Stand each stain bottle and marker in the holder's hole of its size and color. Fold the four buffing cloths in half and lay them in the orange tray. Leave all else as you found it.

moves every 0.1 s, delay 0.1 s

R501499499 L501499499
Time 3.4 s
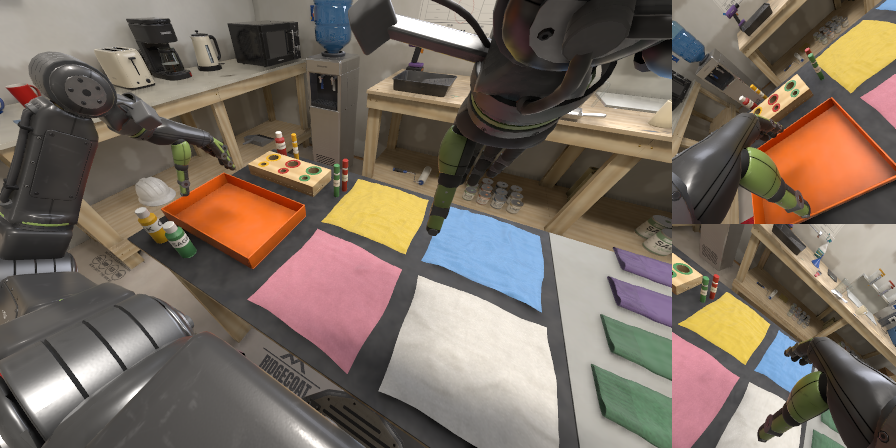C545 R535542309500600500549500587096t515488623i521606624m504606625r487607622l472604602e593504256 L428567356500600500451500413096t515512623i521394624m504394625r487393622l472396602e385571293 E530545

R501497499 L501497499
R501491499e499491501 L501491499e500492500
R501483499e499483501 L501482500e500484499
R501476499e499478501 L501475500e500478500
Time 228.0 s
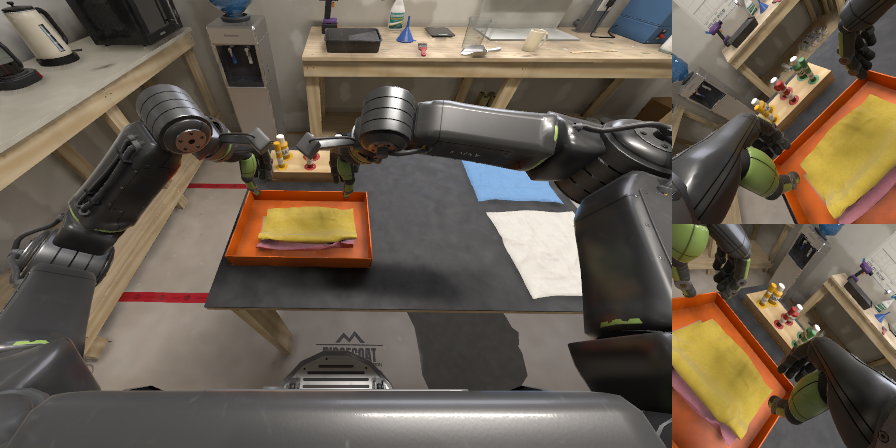C552 R503584346500600501467499594040t515520624i521574626m504574625r488575622l473577609e587543310 L457584346500600501477501403039t515480624i521426626m504426625r487425622l473423609e395576291 E500552

R499512491501500500500 L501512490l500498500
R499516488 L501515486501500500500
R499518486501500500500 L501518484
R499520485 L501520483502500500500
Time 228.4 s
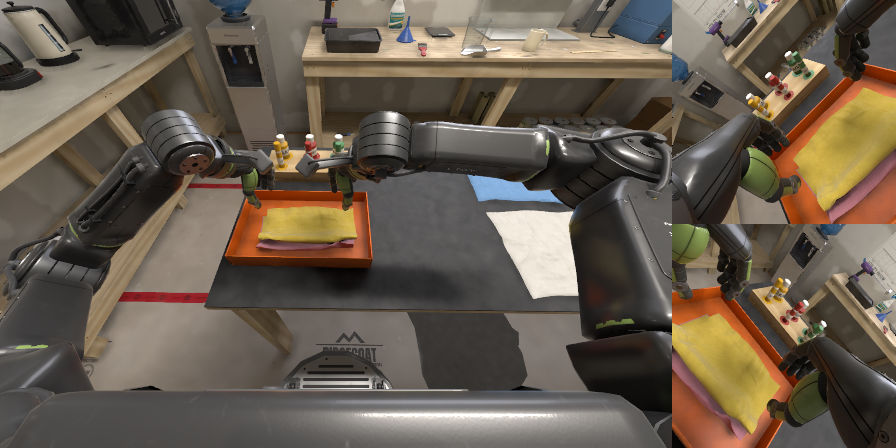C552 R503591342500600503467498594043t515518624i521576626m504576625r488576622l473578609e588546310 L458591341500600502477502403044t515482624i521424626m504424625r487424622l473421609e392580286 E500552

R498521485501500500500 L501520483
R498521487 L501521485
R498521489501500500500 L501522487
R499522491 L501523490501500500500
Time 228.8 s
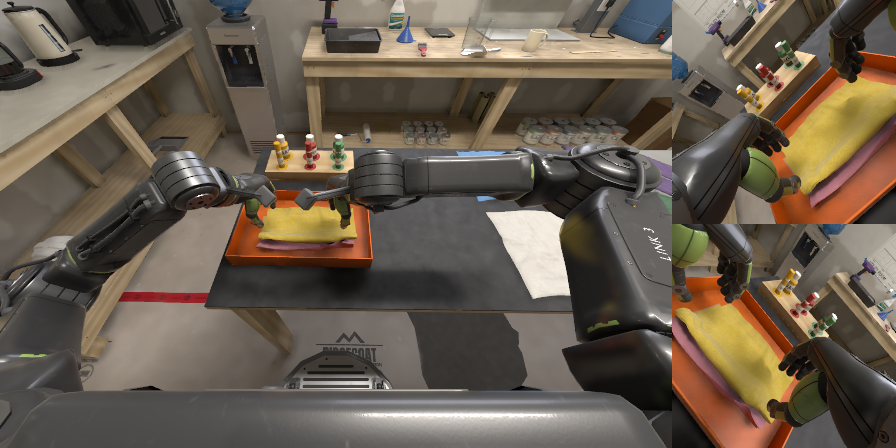C552 R502599337500600504467497594043t515518624i521576626m504576625r488577622l473578609e587550310 L458599336500600504478504403044t515482624i521424626m504424625r487424622l473421609e389584281 E500552

R500523492 L500523492
R500519495 L500521494
R500515496 L501517496
R500511497 L501511498
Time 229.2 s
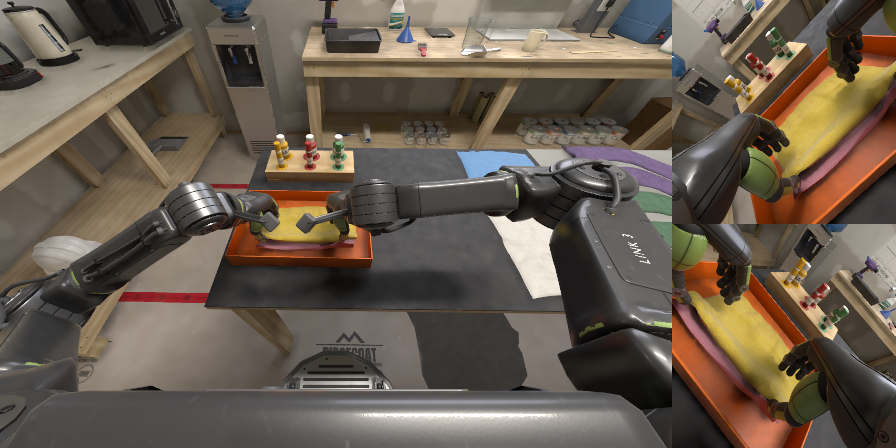C552 R501608334500600504467496594043t515518624i521576626m504576625r488577622l473578609e587556310 L458609333500600505477505403044t515482624i521424626m504424625r487424622l473421609e387588275 E500552

R500507498 L500507498
hold
R501500499
hold
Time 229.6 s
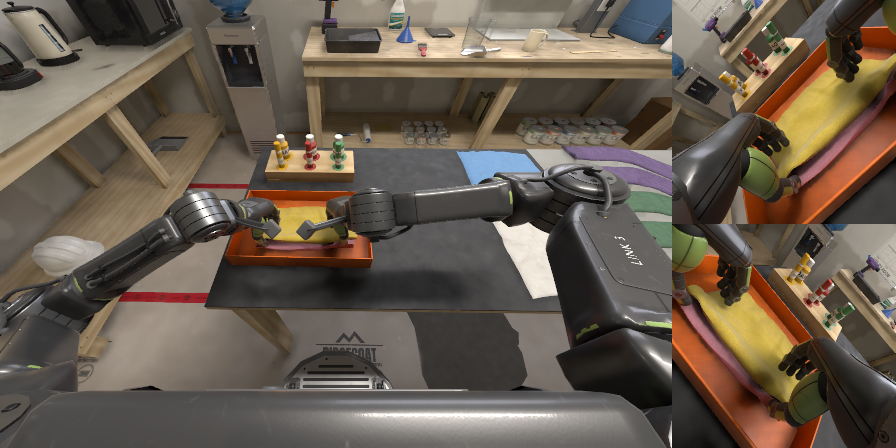C552 R501611334500600504467496594043t515518624i521576626m504576625r488577622l473578609e586558310 L458612333500600505478505403044t515482624i521424626m504424625r487424622l473421609e387589273 E500552

hold
Rt500505500i500494500m500495500r500495500l500494500 Lt500494500i500506500m500505500r500506500l500504500
L501499499
R501499498501500501500t500505500i500494500m500495500r500495500 Li500506500m500505500r500506500l500504500
Rt500504500i500494500m500495500r500495500l500495500 L501499498t500495500i500506500m500505500r500506500l500504500
R501499498t500503500i500494500m500495500r500495500l500495500 L500499498501500500500t500496500i500506500m500505500r500506500l500504500
